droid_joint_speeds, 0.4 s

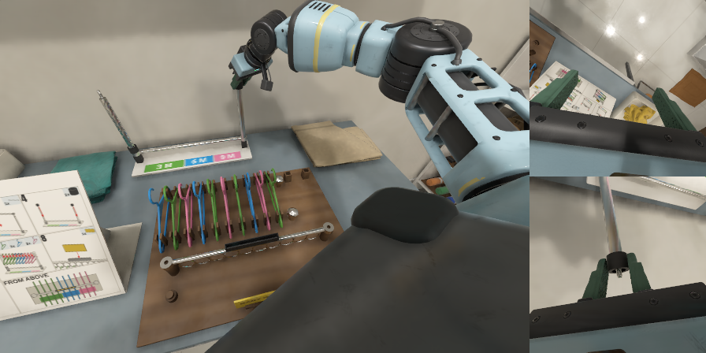R joints 134 44 -107 64 91 -48 16, 763 -383 270, 67 7 -74, -10 100 0, 29. L joints 48 124 12 106 132 -107 21, 314 443 461, 0 0 -100, 0 100 0, 110. Torso joints 377. Base. Head -37 47. Camera 188 -48 539, 54 -41 -73, -61 -80 0

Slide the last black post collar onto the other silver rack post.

[-0.19, 0.01, -0.13, 0.05, -0.09, 0.30, 0.12, 1.00, 0.00, 0.00, 0.00, 0.00, 0.00, 0.00, 0.00, 0.00, 0.001, 0.000, 0.000, 0.000, 0.00, 0.00]
